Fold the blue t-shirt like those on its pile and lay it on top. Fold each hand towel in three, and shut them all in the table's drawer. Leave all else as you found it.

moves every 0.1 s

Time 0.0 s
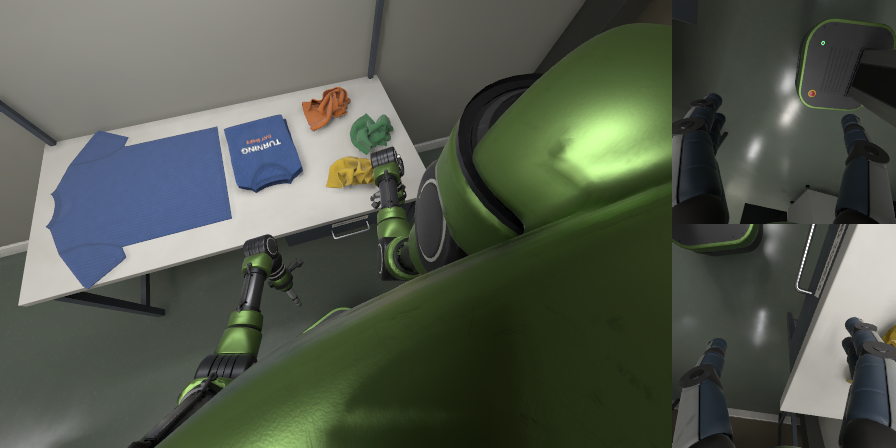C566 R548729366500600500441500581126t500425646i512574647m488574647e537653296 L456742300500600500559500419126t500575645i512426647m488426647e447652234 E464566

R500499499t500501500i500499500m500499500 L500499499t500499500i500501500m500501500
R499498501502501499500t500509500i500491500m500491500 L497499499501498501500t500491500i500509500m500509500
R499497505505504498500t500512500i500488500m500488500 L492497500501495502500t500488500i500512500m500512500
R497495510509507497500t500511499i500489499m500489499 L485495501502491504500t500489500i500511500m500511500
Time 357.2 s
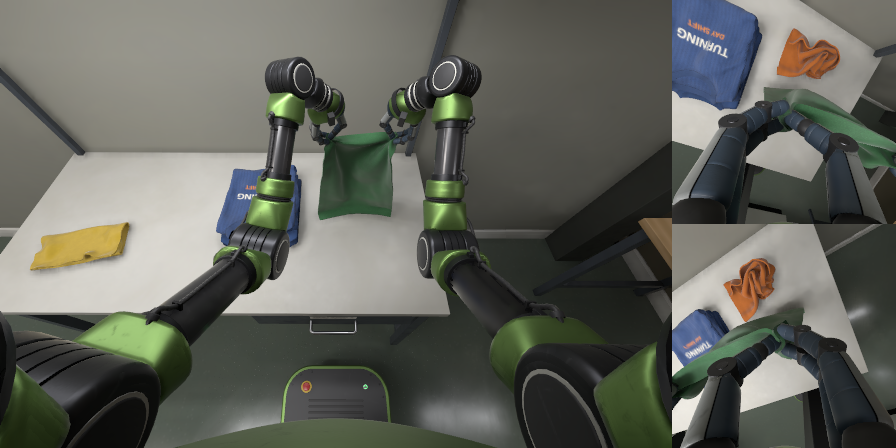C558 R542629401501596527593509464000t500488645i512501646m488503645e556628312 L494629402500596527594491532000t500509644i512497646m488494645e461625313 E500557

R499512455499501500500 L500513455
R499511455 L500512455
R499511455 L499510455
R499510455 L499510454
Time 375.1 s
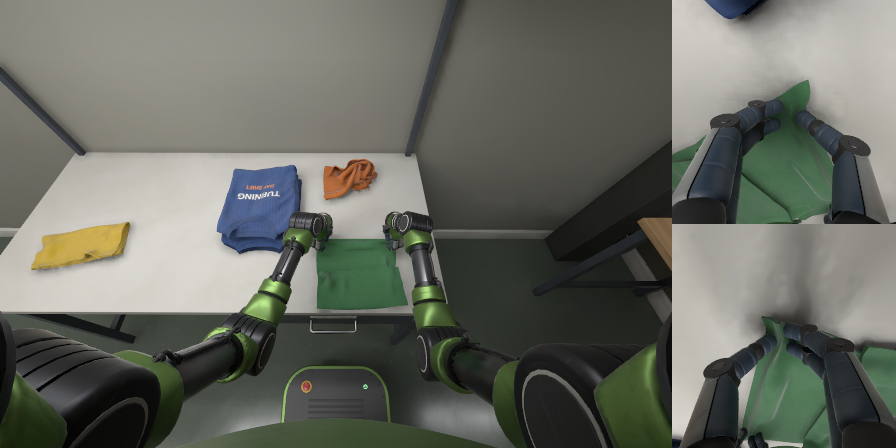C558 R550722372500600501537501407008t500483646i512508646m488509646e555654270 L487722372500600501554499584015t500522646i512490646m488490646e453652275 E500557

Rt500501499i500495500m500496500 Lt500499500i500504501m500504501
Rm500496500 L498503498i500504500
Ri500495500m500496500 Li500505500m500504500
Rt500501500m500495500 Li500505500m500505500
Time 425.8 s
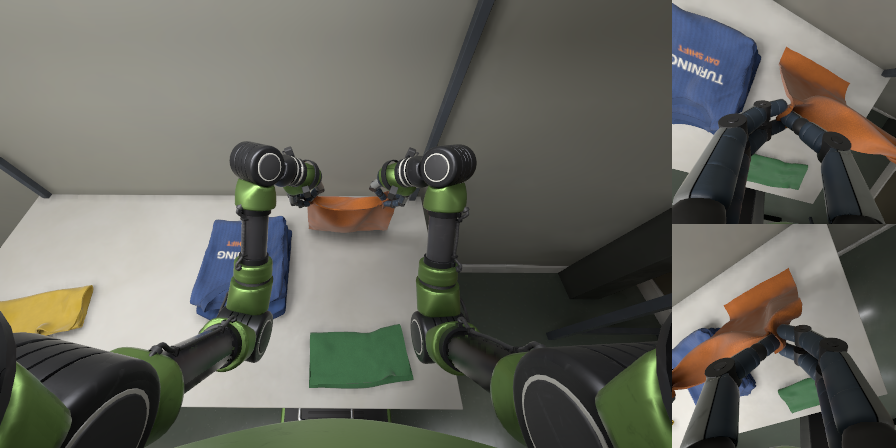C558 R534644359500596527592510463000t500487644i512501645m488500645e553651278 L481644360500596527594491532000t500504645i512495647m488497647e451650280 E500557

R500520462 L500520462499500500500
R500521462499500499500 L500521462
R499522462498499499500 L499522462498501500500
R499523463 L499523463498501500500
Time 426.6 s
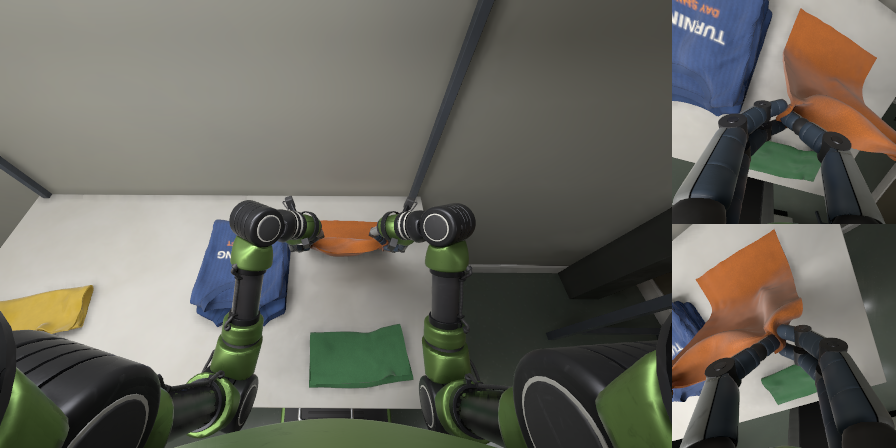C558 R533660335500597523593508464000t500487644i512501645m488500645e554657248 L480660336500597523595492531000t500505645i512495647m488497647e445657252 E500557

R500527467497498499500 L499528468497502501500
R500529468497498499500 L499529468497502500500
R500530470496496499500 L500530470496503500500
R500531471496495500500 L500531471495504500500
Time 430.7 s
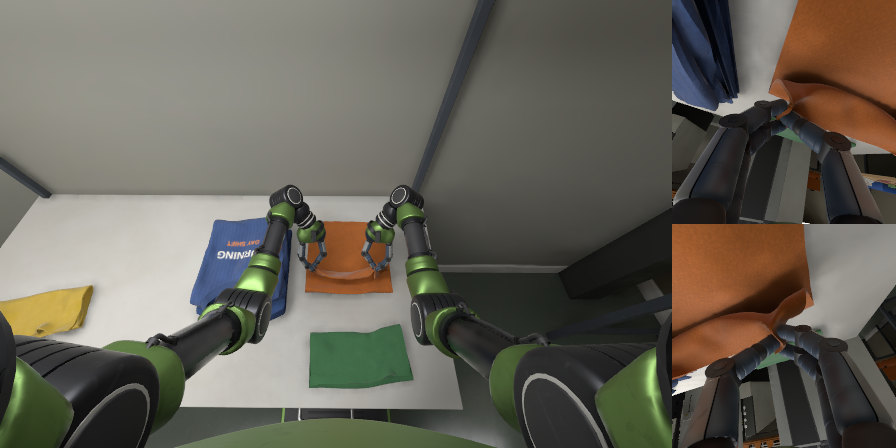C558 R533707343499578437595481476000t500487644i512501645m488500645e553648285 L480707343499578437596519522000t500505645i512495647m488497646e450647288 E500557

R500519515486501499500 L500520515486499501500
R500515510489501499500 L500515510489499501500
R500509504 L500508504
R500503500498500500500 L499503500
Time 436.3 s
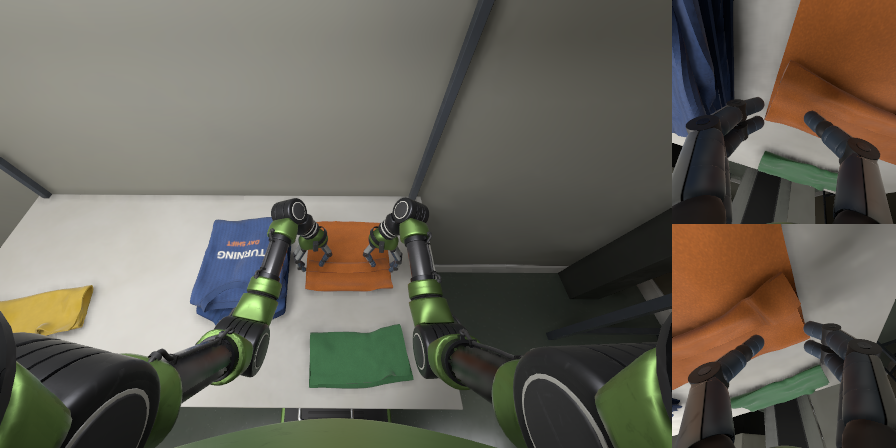C558 R538710344509596472596484477044t500469646i512530647m488530646e553654269 L480711345491596473596515521044t500531646i512470647m488471646e450653272 E500557

R506497485519496498500 L501497485518504502500
R505499486519495498500 L501498485518504502500
R505502486519495497500 L501501485519505502500
R505505487519495497500 L501503484519505503500
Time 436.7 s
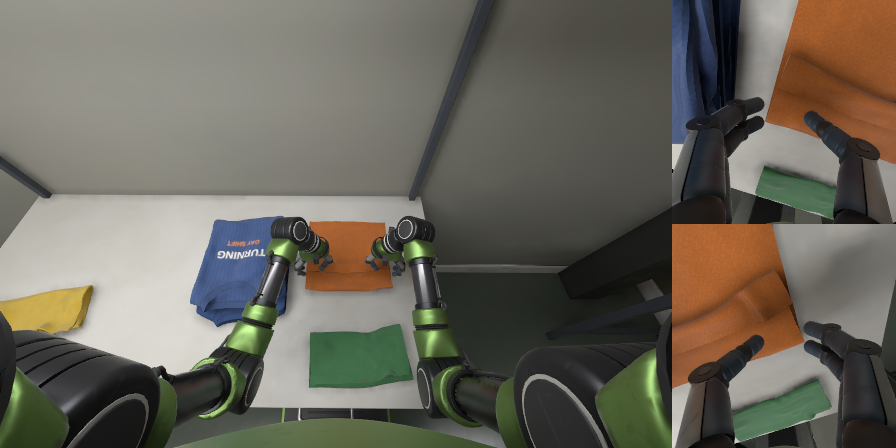C558 R540710341512599495597487479043t500469646i512530647m488530646e554657254 L480710341488599495597513520044t500531646i512470647m488471646e447656257 E500557

R506508487519496497500 L501506484519505503500
R506510488519496497500 L501508484519504502500
R505512489519496497500 L502510485519504502500
R505512490519496497500 L502510485519504502500
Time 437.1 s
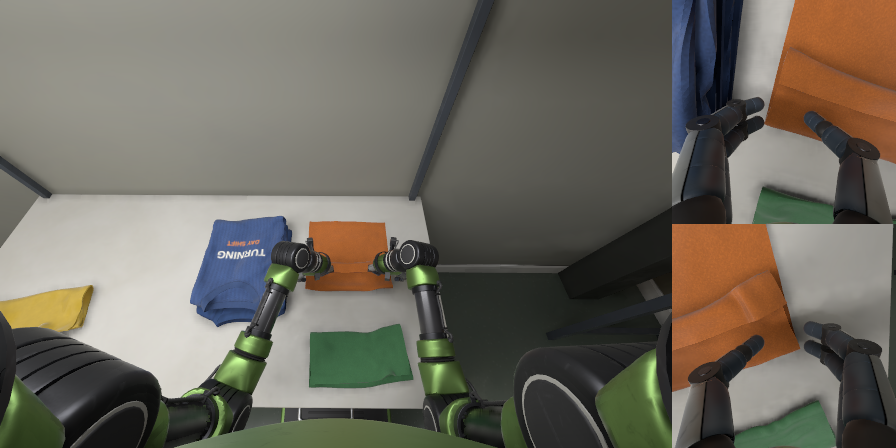C558 R542713337515597517597488481043t500469646i512530647m488530646e554657238 L480713337485597517598512517044t500531646i512470647m488471646e443657243 E500557

R504510491516496498500 L501508487516504502500
R503508493513497498500 L500507491513503502500
R502508499508498499500 L500508499508502501500
R501509506 L500510507
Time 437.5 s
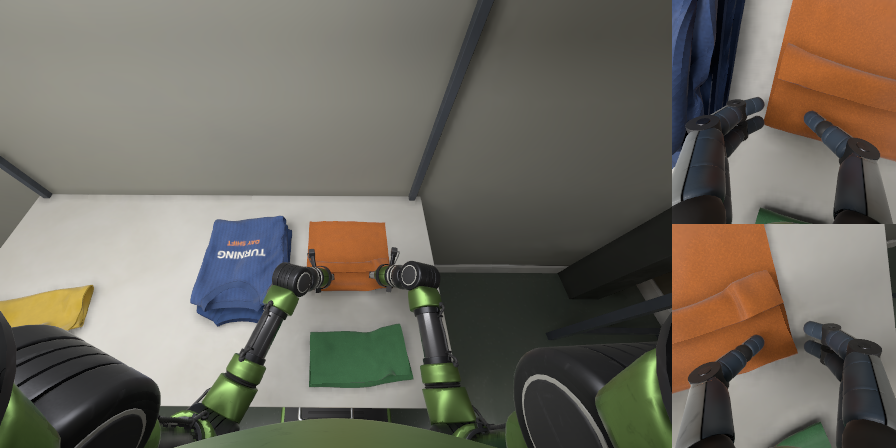C558 R544717336517593533598489482043t500469646i512530647m488530646e555656229 L481715335484593533598512515044t500531646i512470647m488471646e439656234 E500557

R501508513 L501508514
R500506518 L500505518
R500503520 L500502519
R500501519 L500500518
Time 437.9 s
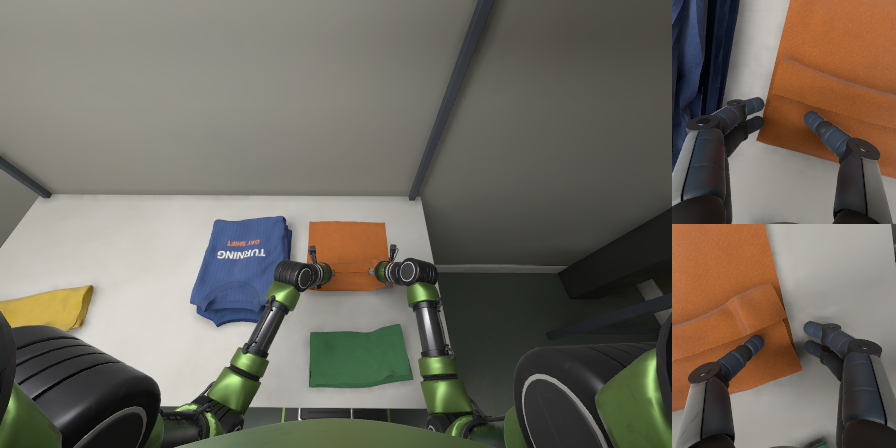C558 R544719341517593534598489483043t500469646i512530647m488530646e555656233 L481718340484593534598511515044t500531646i512470647m488471646e441657238 E500557

R500498517 L500499518
R499497516 L500499517
R499496516 L500499516
R498495515 L500499515
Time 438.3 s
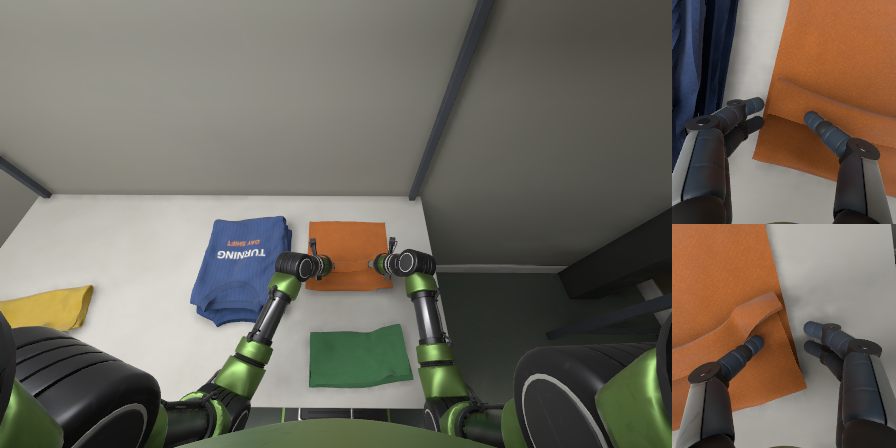C558 R544719346517593534598489483043t500469646i512530647m488530646e554657239 L481718345484593534598511515044t500531646i512470647m488471646e443657243 E500557

R499495511 L500498510
hold
hold
hold
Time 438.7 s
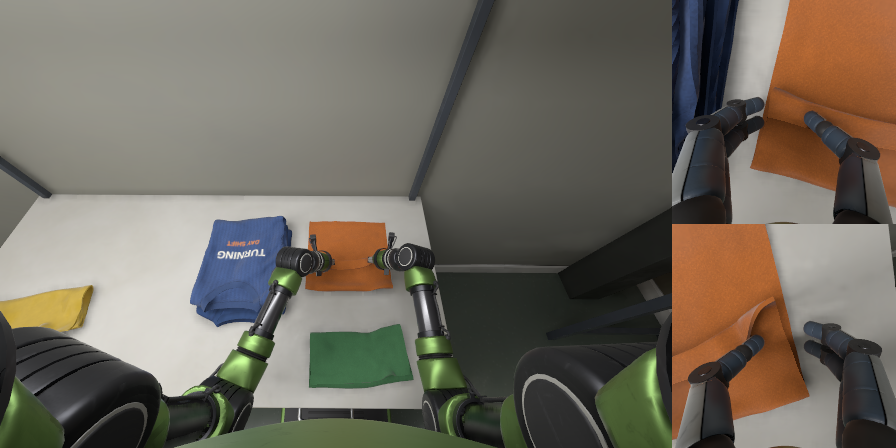C558 R543718350517593534598489483043t500469646i512530647m488530646e554657242 L481718348484593534598511515044t500531646i512470647m488471646e444657245 E500557

hold
hold
R498500502 L499496501499497499500
R495501506 L498491503498493497500
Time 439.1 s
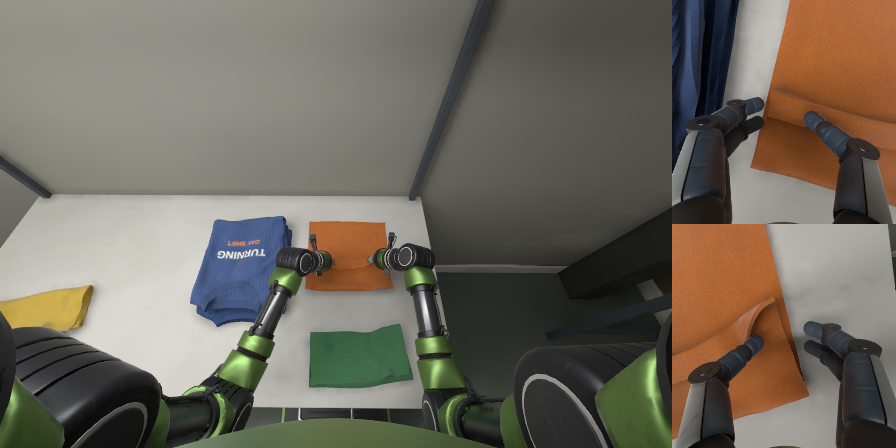C558 R543718350517593534598489483043t500469646i512530647m488530646e554657242 L481717349484593534598511516044t500531646i512470647m488471646e444657246 E500557

R491501510 L497484506497488496500
R489502513 L496480508496485495500
R486502513 L495480513495483494500
R484501511 L494482519495482493500
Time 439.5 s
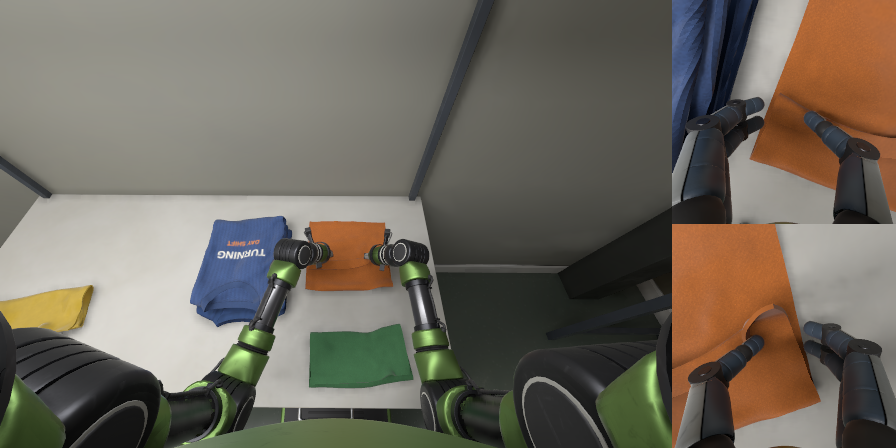C558 R540718354517593534598489483043t500469646i512530647m488530646e554657246 L480712351484595527595507531044t500531646i512470647m488471646e445657249 E500557

R482501508 L494487524495483494500
R481500506 L495490527495484494500
R482501503 L495492528495485495500
R482501502 L495493529496485495500
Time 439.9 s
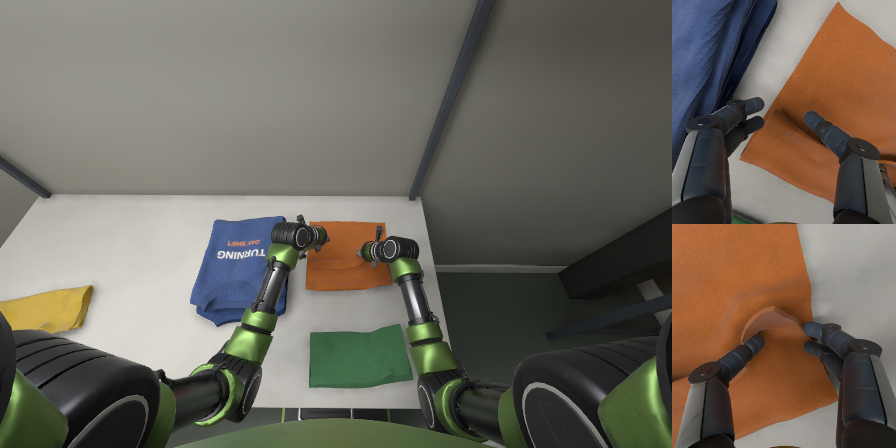C558 R534719357517593534598488483043t500469646i512530647m488530646e554657249 L478708360487597518588503548044t500531646i512470647m488471646e447656258 E500557

R482500502 L495495529496485495500
R482499502 L495495530496485495500
R482499501 L496496530496486495500
R482500501 L496497530496486495500
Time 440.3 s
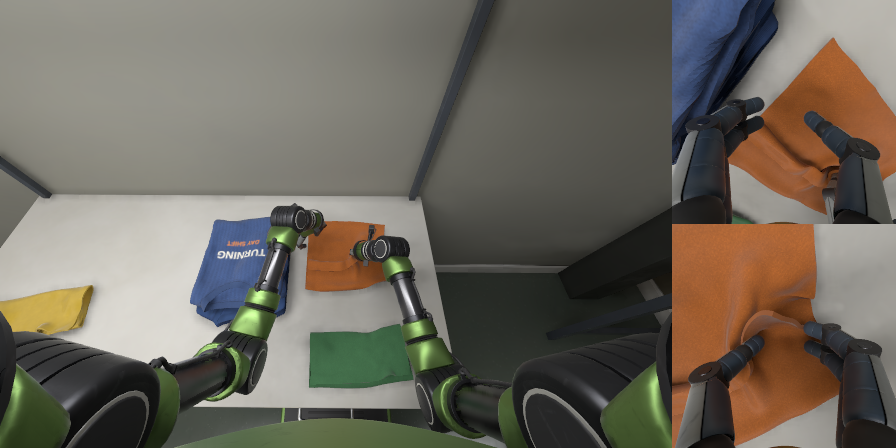C558 R528719358517593534598489483043t500469646i512530647m488530646e553657251 L477707370490599511578501563044t500531646i512470647m488471646e449654268 E500557

R482500501 L497498529497486495500
R481500500 L497498529497486495500
R479499500 L498499529496486495500
R477499500 L498499529496486495500
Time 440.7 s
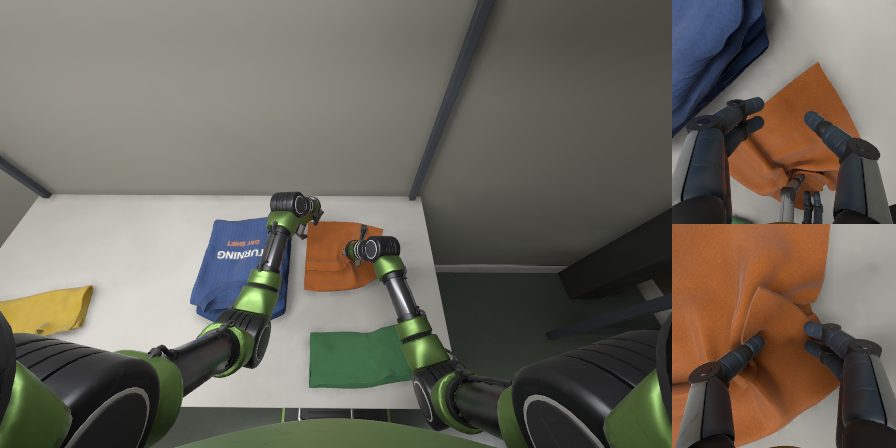C558 R522719358517593534598489483043t500470646i512530647m488530646e552657253 L476706380495600505567500575044t500531646i512470647m488471646e450651279 E500557

R474499501 L500500526497488496500
R473500501 L502500522498490496500
R475499500 L503500515498493497500
R481499500 L503500510499494498500
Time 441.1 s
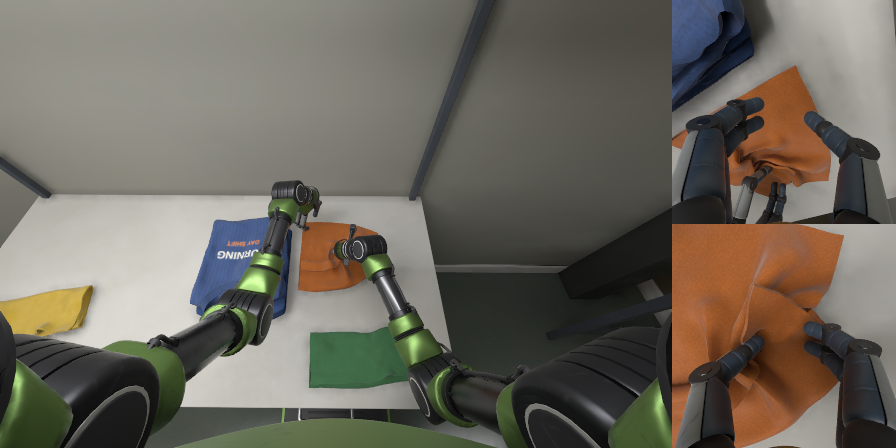C558 R513719358517592534598488482043t500470646i512530647m488530646e550656255 L476707388499600501556500583044t500531646i512470647m488471646e452647288 E500557

R488499499 L502499505
hold
L500499500
L500499500500500500500
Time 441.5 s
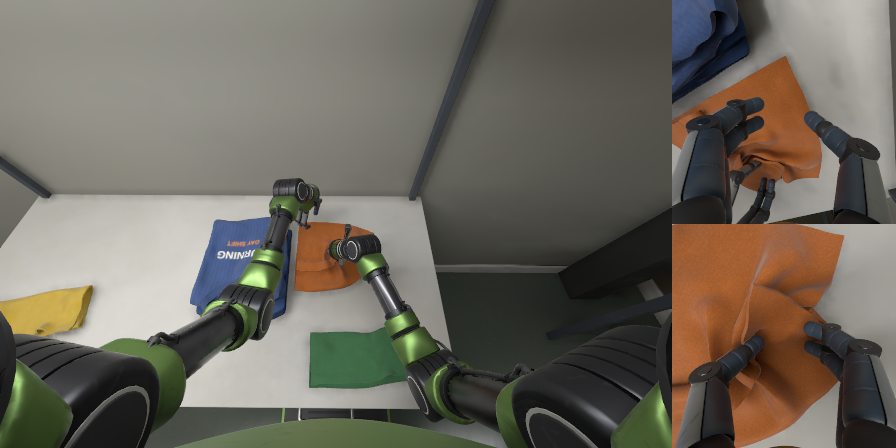C558 R510719359517593534598489483043t500470646i512530647m488530646e550656256 L477707389500600500554500584044t500531646i512470647m488471646e452646289 E500557

hold
hold
hold
R503500499
R507500499
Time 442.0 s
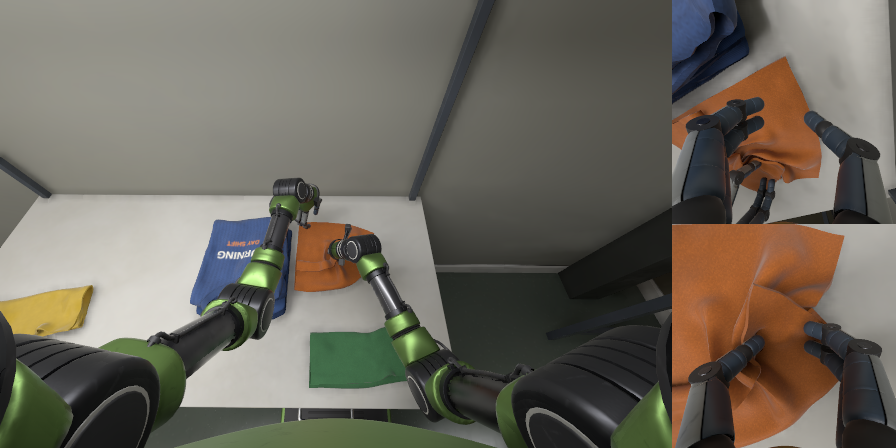C558 R510719359517593534598489483043t500470646i512530647m488530646e550656256 L477707390500600500554500584044t500531646i512470647m488471646e452646290 E500557

R512501499
R515501498
R517501498
R518500498
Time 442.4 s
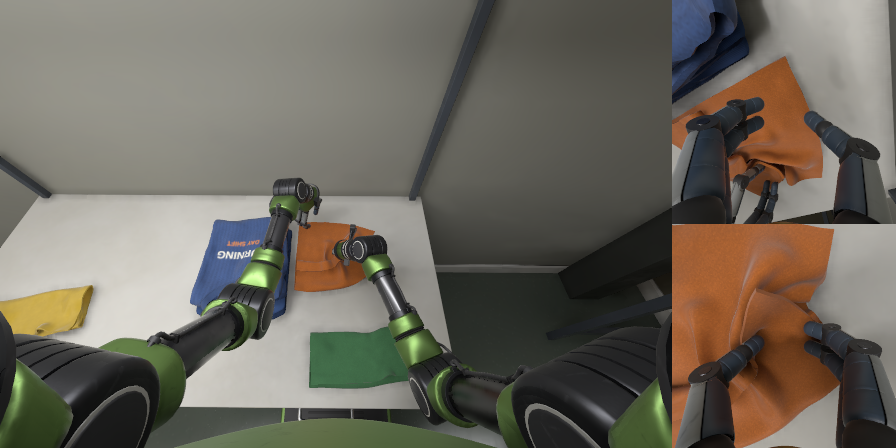C558 R514719358517593534598489483043t500469646i512530647m488530646e551657255 L477707390500600500554500584044t500531646i512470647m488471646e452646290 E500557

R519500498
R519499499
R519500498
R519500499
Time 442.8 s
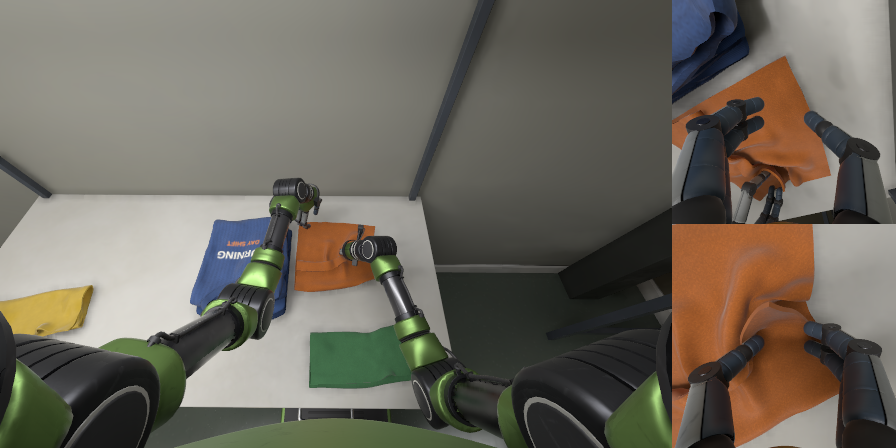C558 R521719358516593534598489483043t500469646i512530647m488530646e552657253 L477707390500600500554500584044t500531646i512470647m488471646e452646290 E500557

R518500498
R518499499
R515499499
R512499499
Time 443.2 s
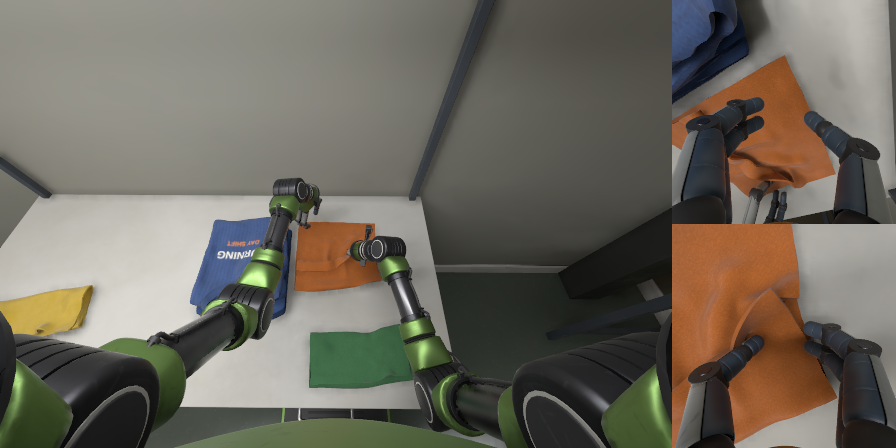C558 R527720358516593534598489483043t500469646i512530647m488530646e553657251 L477707390500600500554500584044t500531646i512470647m488471646e452646290 E500557

hold
hold
R501500499
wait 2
R503499498
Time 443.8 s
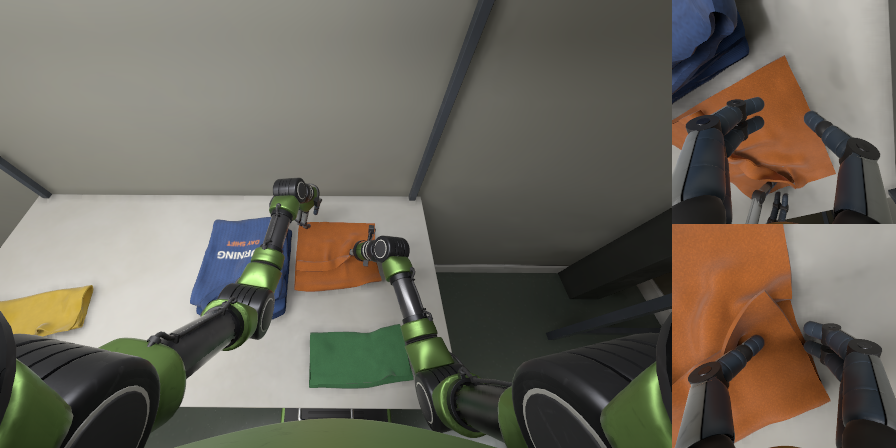C558 R529720358517593534598489483043t500469646i512530647m488530646e553657251 L477707390500600500554500584044t500531646i512470647m488471646e452646290 E500557

R506499496
R510499494
R512500492
R514500491
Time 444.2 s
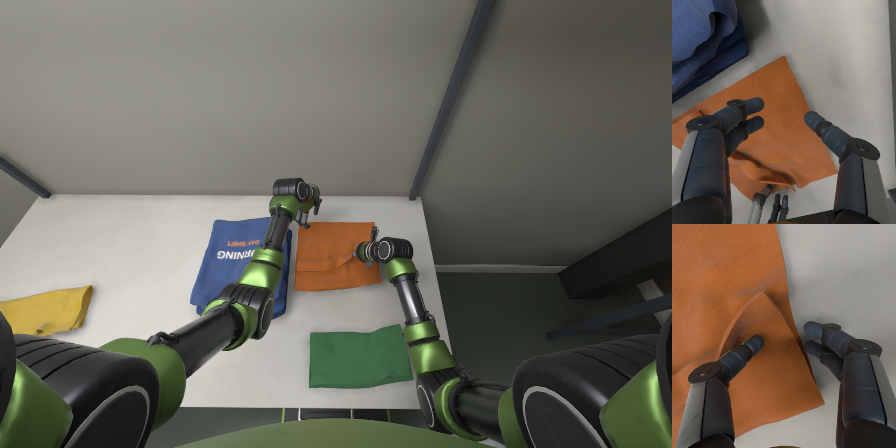C558 R531720356517593534598489483043t500469646i512530647m488530646e553657249 L477707390500600500554500584044t500531646i512470647m488471646e452646290 E500557

R515499490
R515499490
R515500490
R515500491
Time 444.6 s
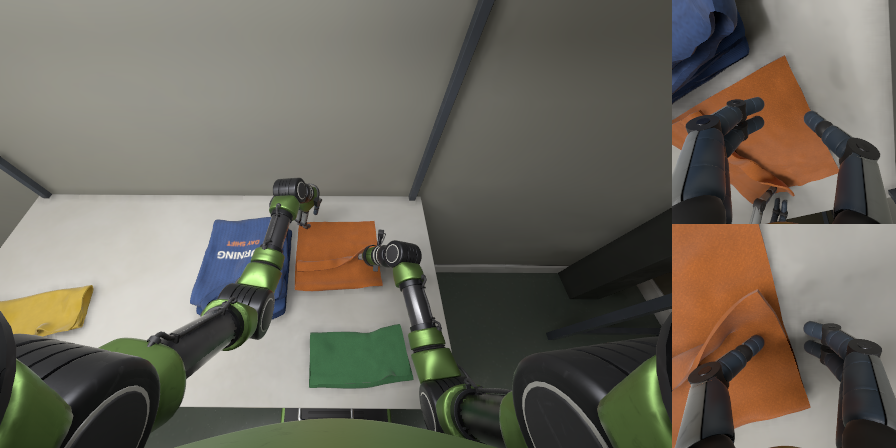C558 R536720353517593534598489483043t500469646i512530647m488530646e554657246 L477707390500600500554500584044t500531646i512470647m488471646e452646290 E500557

R515500491
R513499492
R510499494
R506499496
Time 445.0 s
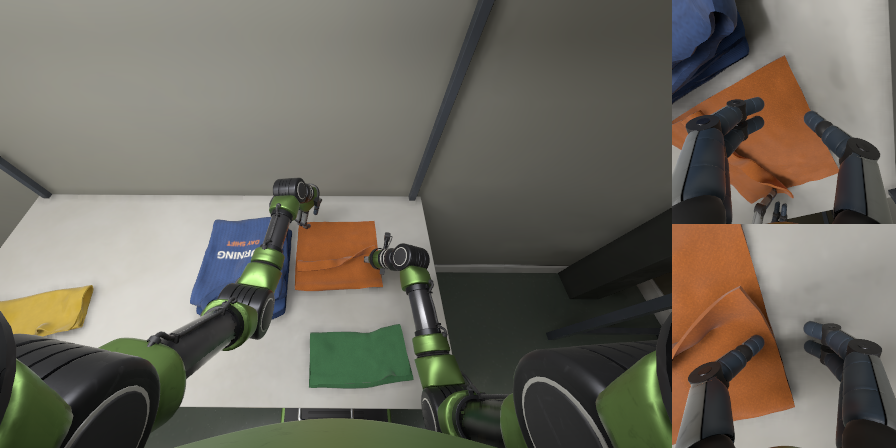C558 R541720351516593534598489483043t500469646i512530647m488530646e554657243 L477707390500600500554500584044t500531646i512470647m488471646e452646290 E500557

hold
hold
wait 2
R498495496
R496491493
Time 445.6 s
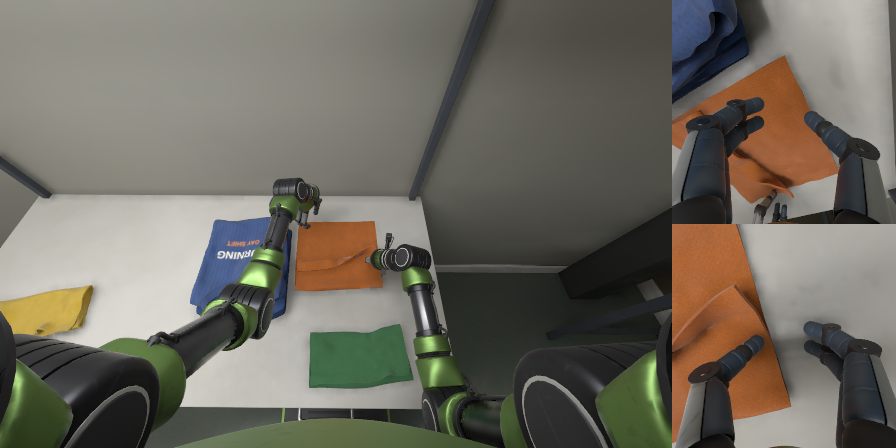C558 R542719350517593534598489483043t500469646i512530647m488530646e554657242 L477707390500600500554500584044t500531646i512470647m488471646e452646290 E500557

R490489489
R483490487
R477493485
R474496484
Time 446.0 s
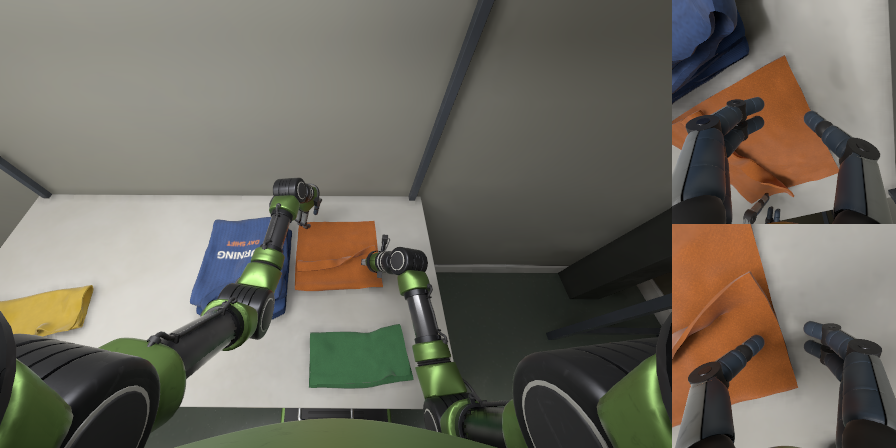C558 R537716347517593534598489483043t500469646i512530647m488530646e555657239 L477707390500600500554500584044t500531646i512470647m488471646e452646290 E500557

R473498484
R473498485
R472499486
R471501489
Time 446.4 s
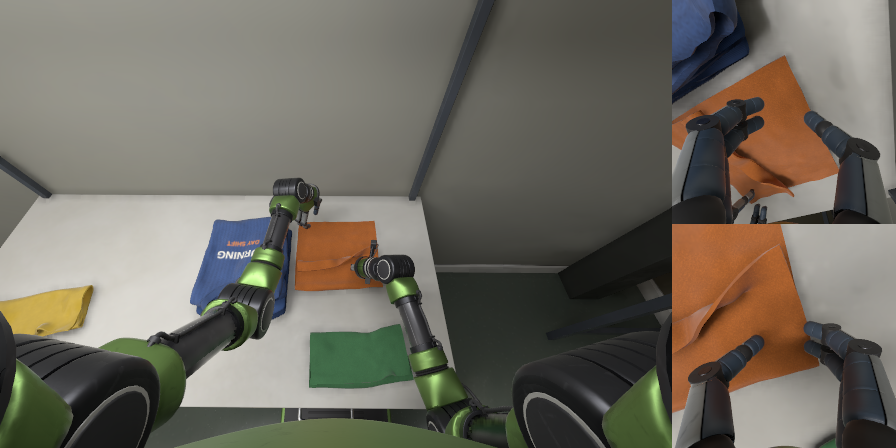C558 R528716342517593534598488482043t500469646i512530647m488530646e556657236 L477707390500600500554500584044t500531646i512470647m488471646e452646290 E500557

R470502494
R471504498
R475504500
R480504501
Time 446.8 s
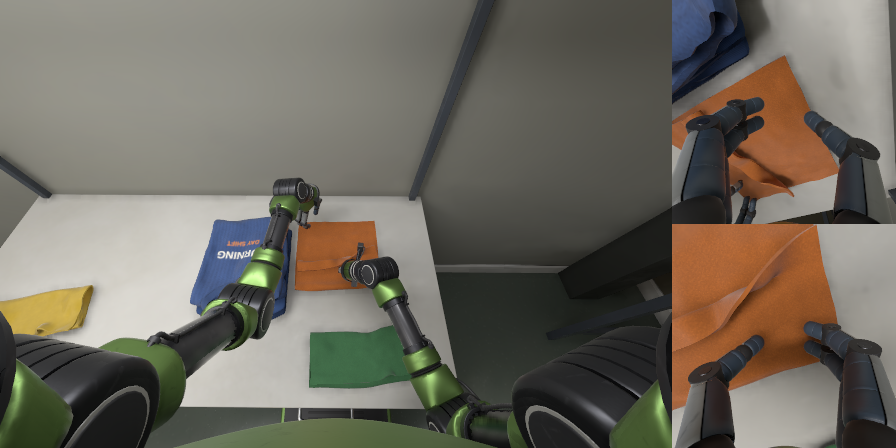C558 R518717341517592534598488482043t500469646i512530647m488530646e557657238 L477707390500600500554500584044t500531646i512470647m488471646e452646290 E500557

R488502506
R494501512
R498500516
R499500518
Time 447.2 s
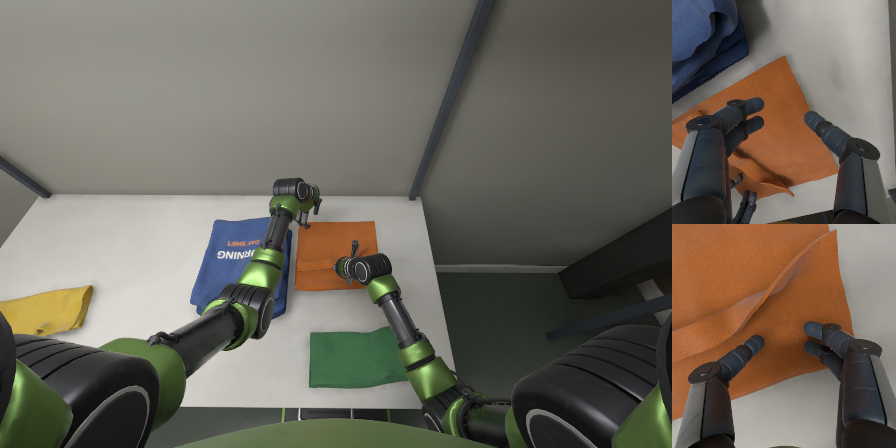C558 R515718344517593534598489483043t500469646i512530647m488530646e555657242 L477707390500600500554500584044t500531646i512470647m488471646e452646290 E500557

R500499518
R500497517
R500495517
R500494517
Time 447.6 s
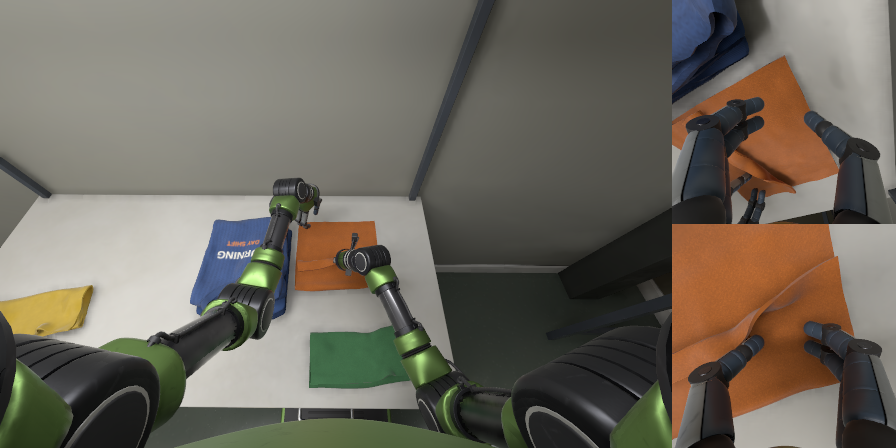C558 R515717350517593534598489483043t500469646i512530647m488530646e553657247 L477707390500600500554500584044t500531646i512470647m488471646e452646290 E500557

R500494518
R500495518
R500495518
R500497517
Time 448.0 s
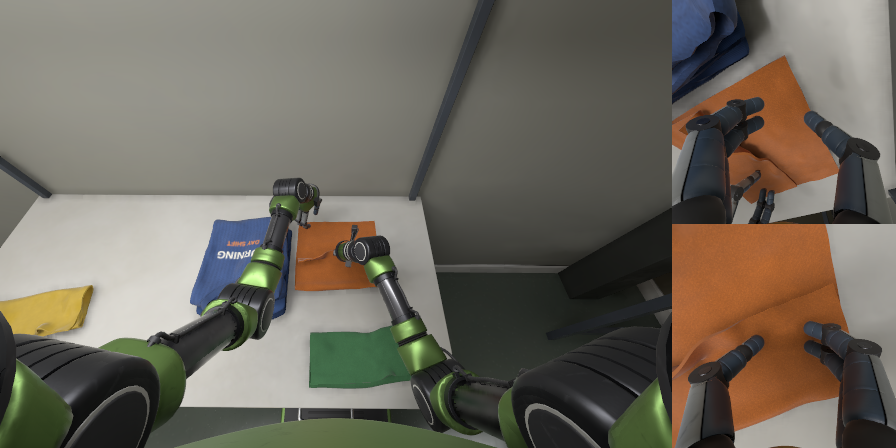C558 R515716356517593534598489483043t500469646i512530647m488530646e551657253 L477707390500600500554500584044t500531646i512470647m488471646e452646290 E500557

R500497517
R500499514
R500498510
hold
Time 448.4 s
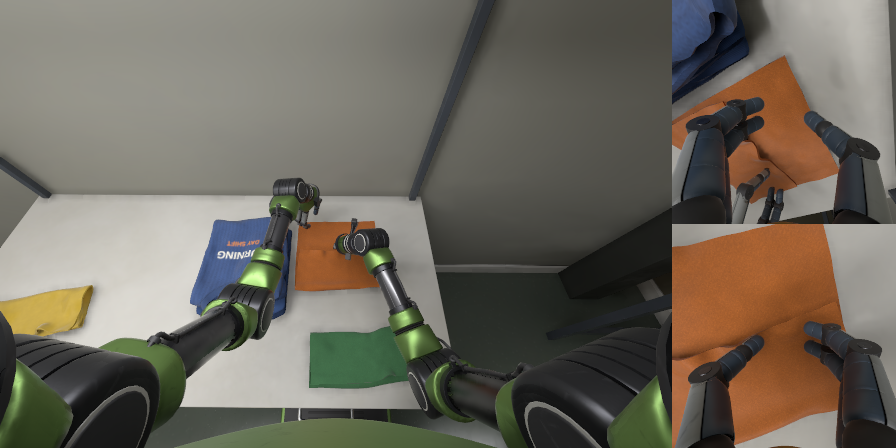C558 R515715362517593534598489483043t500469646i512530647m488530646e550656257 L477707390500600500554500584044t500531646i512470647m488471646e452646289 E500557

hold
hold
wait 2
R501499500 L499499499500504500500
R502497502499499501500 L499499499500507500500
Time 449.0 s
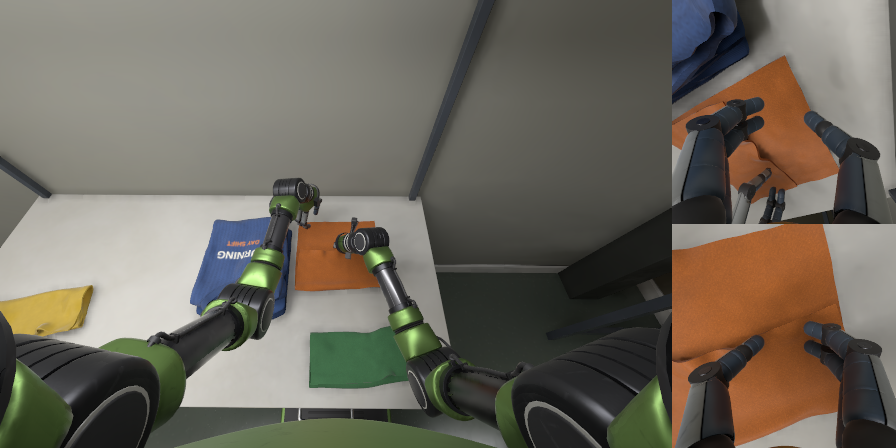C558 R515715362517593534598489483043t500469646i512530647m488530646e550656258 L477707390500600500554500584044t500531646i512470647m488471646e452646290 E500557

R503495504498499501500 L498498500500513500500
R504494506497499501500 L498498500500517500500
R504493507496498501500 L497498501500520500500
R504493507496498501500 L496499500500520500500
